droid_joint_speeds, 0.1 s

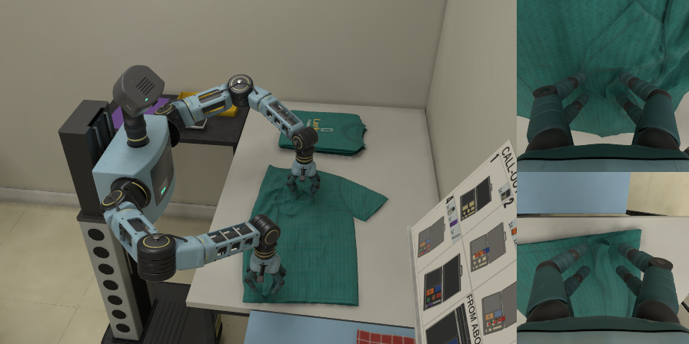R joints 112 54 -118 103 -80 77 45, 478 -253 50, 0 0 -100, -100 0 0, 40, tips 19 -28 131, 19 28 131, -19 28 131, -19 -28 131. L joints 107 35 -117 81 -73 75 -139, 549 197 48, 0 0 -100, -100 0 0, 42, tips 19 29 131, 19 -29 131, -19 -29 132, -19 29 131. Torso joints 591. Base. Camera 649 -1280 1270, -14 78 -61, 99 15 -3

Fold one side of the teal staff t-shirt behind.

[-0.10, -0.04, -0.04, -0.05, -0.06, -0.11, 0.00, 0.61, 0.000, -0.012, 0.000, 0.000, 0.000, 0.000, 0.000, 0.000, 0.000, 0.000, 0.000, 0.000, -0.05, -0.03, -0.08, 0.01, -0.01, -0.12, 0.02, 0.62, 0.000, 0.000, 0.000, 0.000, 0.000, 0.000, 0.000, 0.000, 0.000, 0.000, 0.000, 0.000, -0.002, 0.000, 0.000, 0.00]
